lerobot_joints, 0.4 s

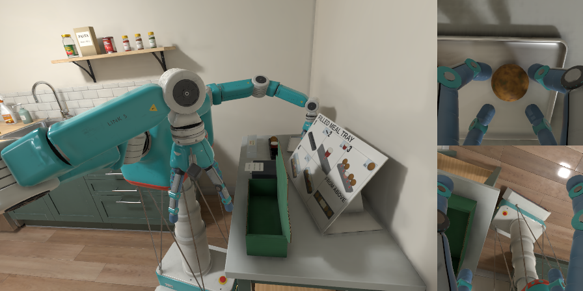R joints 72 99 -42 118 115 -105 -122, 338 -403 309, 0 0 -100, -97 25 0, 126, tips 0 -73 123, 72 0 123, 0 72 123, -72 0 123. L joints 82 59 -102 55 -67 67 -38, 569 460 45, 0 0 -100, 70 -71 0, 50, tips 0 32 123, 32 0 123, 0 -32 123, -32 0 123. Torso joints 418. Base. Camera 529 -718 584, -36 83 -42, 93 35 -11
{"right_j1.pos": 72.2, "right_j2.pos": 98.7, "right_j3.pos": -42.3, "right_j4.pos": 117.6, "right_j5.pos": 115.2, "right_j6.pos": -105.4, "right_j7.pos": -122.4, "right_grip.pos": 100, "right_thumb_x.pos": 0.0, "right_thumb_y.pos": -72.6, "right_thumb_z.pos": 123.2, "right_index_x.pos": 72.4, "right_index_y.pos": 0.0, "right_index_z.pos": 123.3, "right_middle_x.pos": 0.0, "right_middle_y.pos": 72.4, "right_middle_z.pos": 123.3, "right_ring_x.pos": -72.4, "right_ring_y.pos": 0.0, "right_ring_z.pos": 123.3, "left_j1.pos": 82.0, "left_j2.pos": 58.7, "left_j3.pos": -102.1, "left_j4.pos": 54.7, "left_j5.pos": -67.2, "left_j6.pos": 67.5, "left_j7.pos": -38.1, "left_grip.pos": 40, "left_thumb_x.pos": 0.0, "left_thumb_y.pos": 31.7, "left_thumb_z.pos": 123.0, "left_index_x.pos": 32.2, "left_index_y.pos": 0.0, "left_index_z.pos": 122.9, "left_middle_x.pos": 0.0, "left_middle_y.pos": -32.0, "left_middle_z.pos": 123.4, "left_ring_x.pos": -32.1, "left_ring_y.pos": 0.0, "left_ring_z.pos": 123.0, "t1.pos": 418.1, "forward.pos": 0.0, "left.pos": 0.0, "turn_left.pos": 0.0}

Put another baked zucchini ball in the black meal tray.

{"right_j1.pos": 72.2, "right_j2.pos": 98.7, "right_j3.pos": -42.3, "right_j4.pos": 117.6, "right_j5.pos": 115.2, "right_j6.pos": -105.3, "right_j7.pos": -122.4, "right_grip.pos": 100, "right_thumb_x.pos": 0.0, "right_thumb_y.pos": -72.5, "right_thumb_z.pos": 123.2, "right_index_x.pos": 72.3, "right_index_y.pos": 0.0, "right_index_z.pos": 123.3, "right_middle_x.pos": 0.0, "right_middle_y.pos": 72.3, "right_middle_z.pos": 123.3, "right_ring_x.pos": -72.3, "right_ring_y.pos": 0.0, "right_ring_z.pos": 123.3, "left_j1.pos": 80.1, "left_j2.pos": 57.4, "left_j3.pos": -101.9, "left_j4.pos": 53.4, "left_j5.pos": -67.4, "left_j6.pos": 65.8, "left_j7.pos": -38.4, "left_grip.pos": 29, "left_thumb_x.pos": 0.0, "left_thumb_y.pos": 25.4, "left_thumb_z.pos": 122.9, "left_index_x.pos": 26.9, "left_index_y.pos": 0.0, "left_index_z.pos": 122.9, "left_middle_x.pos": 0.0, "left_middle_y.pos": -24.3, "left_middle_z.pos": 123.4, "left_ring_x.pos": -24.3, "left_ring_y.pos": 0.0, "left_ring_z.pos": 123.0, "t1.pos": 418.1, "forward.pos": 0.0, "left.pos": 0.0, "turn_left.pos": 0.0}
